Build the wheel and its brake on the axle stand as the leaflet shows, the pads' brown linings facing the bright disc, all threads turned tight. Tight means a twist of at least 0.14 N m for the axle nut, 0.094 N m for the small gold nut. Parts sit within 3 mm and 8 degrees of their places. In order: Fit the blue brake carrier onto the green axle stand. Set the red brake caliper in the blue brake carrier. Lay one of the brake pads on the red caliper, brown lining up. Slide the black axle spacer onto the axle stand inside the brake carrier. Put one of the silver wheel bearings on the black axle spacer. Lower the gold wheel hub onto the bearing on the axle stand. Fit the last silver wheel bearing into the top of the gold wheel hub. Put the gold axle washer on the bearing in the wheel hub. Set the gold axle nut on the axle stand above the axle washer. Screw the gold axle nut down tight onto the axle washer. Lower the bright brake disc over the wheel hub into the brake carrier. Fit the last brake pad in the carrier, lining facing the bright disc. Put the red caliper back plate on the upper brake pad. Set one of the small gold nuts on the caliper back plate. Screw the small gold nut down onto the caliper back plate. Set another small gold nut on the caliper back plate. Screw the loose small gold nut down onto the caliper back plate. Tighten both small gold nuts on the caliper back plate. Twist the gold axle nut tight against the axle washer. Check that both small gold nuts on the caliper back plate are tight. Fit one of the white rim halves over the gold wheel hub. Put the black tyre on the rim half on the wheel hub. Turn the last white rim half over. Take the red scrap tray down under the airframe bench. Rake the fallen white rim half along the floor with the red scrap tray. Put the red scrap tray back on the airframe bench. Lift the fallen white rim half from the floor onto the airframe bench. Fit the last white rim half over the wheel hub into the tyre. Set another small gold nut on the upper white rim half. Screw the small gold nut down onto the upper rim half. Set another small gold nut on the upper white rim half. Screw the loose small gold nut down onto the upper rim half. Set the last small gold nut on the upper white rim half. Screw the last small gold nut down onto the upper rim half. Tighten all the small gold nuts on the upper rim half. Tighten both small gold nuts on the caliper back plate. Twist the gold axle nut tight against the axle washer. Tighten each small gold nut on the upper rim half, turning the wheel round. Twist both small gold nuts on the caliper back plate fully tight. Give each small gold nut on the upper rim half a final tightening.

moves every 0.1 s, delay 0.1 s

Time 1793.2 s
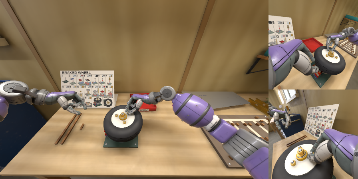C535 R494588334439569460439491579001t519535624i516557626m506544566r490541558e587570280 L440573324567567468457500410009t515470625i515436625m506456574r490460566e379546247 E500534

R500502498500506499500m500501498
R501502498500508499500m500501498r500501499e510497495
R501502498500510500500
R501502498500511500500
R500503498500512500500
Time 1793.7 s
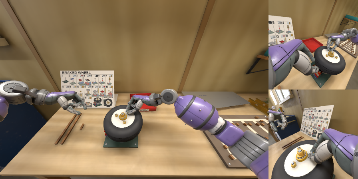C535 R494587334435569468448491585000t518537623i516556625m506545563r490542556e591569278 L440573324567567468457500410009t515470625i515436625m506456574r490460566e379546247 E500534

R500503499500512500500
R500503499499513500500
R500503498499513500500t502523490i505473486r500501500
R500502499500509500500
hold
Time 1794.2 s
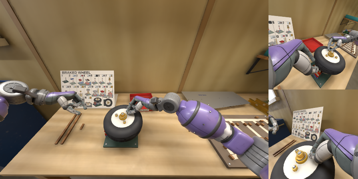C535 R494588334430569482468492594000t516539622i517554625m506545563r490543556e594571274 L440573324567567468457500410009t515470625i515436625m506456574r490460566e379546247 E500534

hold
hold
R500501500t501512496i502486495
R500500500t500501500i500499500
Rt500499500i500500499
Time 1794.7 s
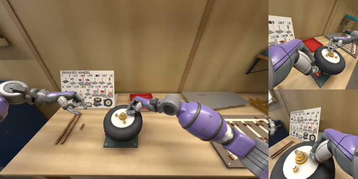C535 R494588334429569485471491595000t515539623i517555625m506545563r490543556e594572273 L440573324567567468457500410009t515470625i515436625m506456574r490460566e379546247 E500534

R499500500t500499500i500500499
Rt500498500i500501500
Rt500497500i500502500
Rt500490501i499508500m500499504r500498504
Rt500487502m500500505r500497506
